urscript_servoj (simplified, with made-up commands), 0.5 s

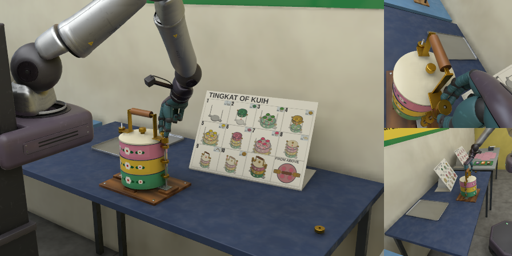R joints 57 56 45 107 6 28 -80, 475 -33 211, -14 11 -98, 63 78 0, 22, tips 15 27 125, 24 64 126, 7 63 126, -10 40 66, -21 39 59. Torso joints 835. Base. Camera -583 -958 659, 76 58 -30, 61 -79 -1
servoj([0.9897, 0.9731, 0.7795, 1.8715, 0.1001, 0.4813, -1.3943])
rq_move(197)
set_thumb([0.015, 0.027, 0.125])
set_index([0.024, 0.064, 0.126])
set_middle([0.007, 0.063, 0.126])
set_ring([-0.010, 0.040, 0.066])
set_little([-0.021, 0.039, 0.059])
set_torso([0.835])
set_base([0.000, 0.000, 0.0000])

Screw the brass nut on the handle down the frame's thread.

servoj([0.9750, 0.8765, 0.8148, 2.2140, 0.5140, -0.3719, -0.9640])
rq_move(239)
set_thumb([0.017, 0.041, 0.121])
set_index([0.023, 0.060, 0.124])
set_middle([0.006, 0.059, 0.123])
set_ring([-0.010, 0.040, 0.060])
set_little([-0.020, 0.039, 0.055])
